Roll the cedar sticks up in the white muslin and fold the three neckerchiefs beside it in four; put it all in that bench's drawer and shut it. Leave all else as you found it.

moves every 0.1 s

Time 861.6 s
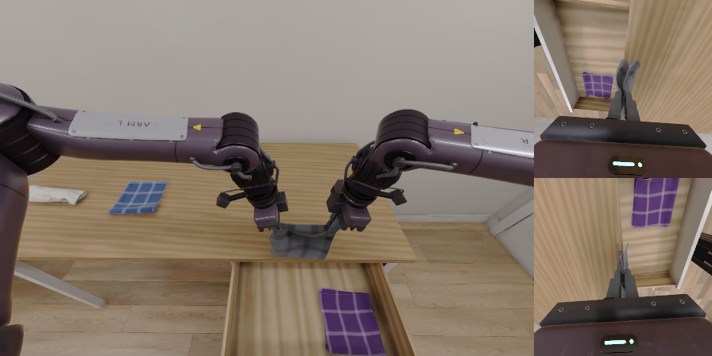C545 R542617319484599500499500400006e610535278 L508617319526597500500500600006e416532303 E500545

B483444500
B484447500
B486451501
B487456501
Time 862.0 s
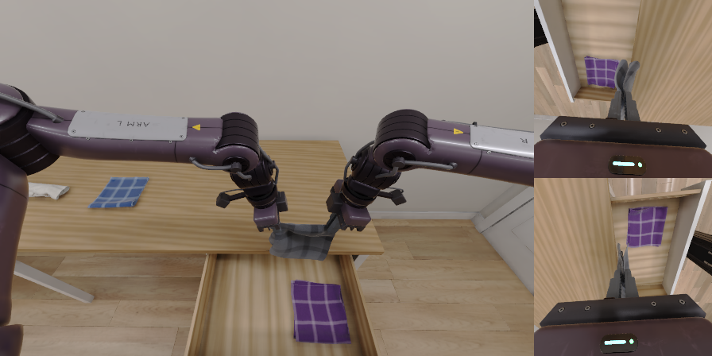C545 R542617319484599500499500400006e610535278 L507617319526597500500500600006e416532303 E500545

B488462500
B491468500
B493474500
B494480500
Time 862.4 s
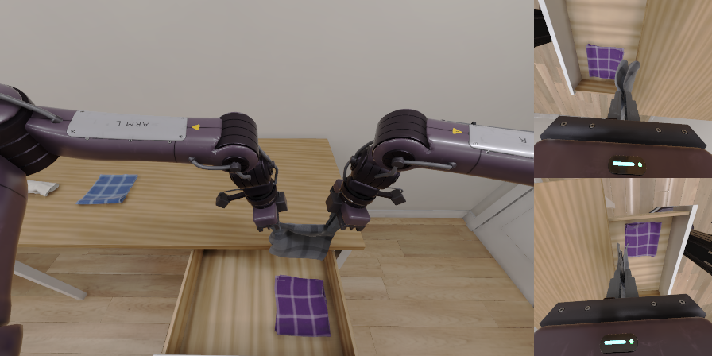C545 R542617319484599500499500400006e611535278 L507617319526597500500500600006e417532302 E500545

B496487500
B498494500
hold
hold
